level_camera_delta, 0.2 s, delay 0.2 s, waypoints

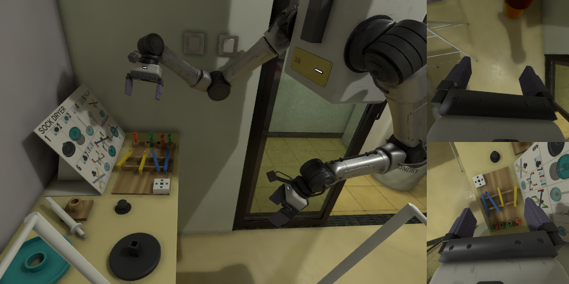R -223 331 820, -9 85 -52, -100 -6 7, 94. L 244 576 542, -50 87 1, 22 11 97, 94. Base. Camera 645, 4 53 85, 100 -8 0

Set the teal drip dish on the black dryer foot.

R499500500 L499499500 B544495613
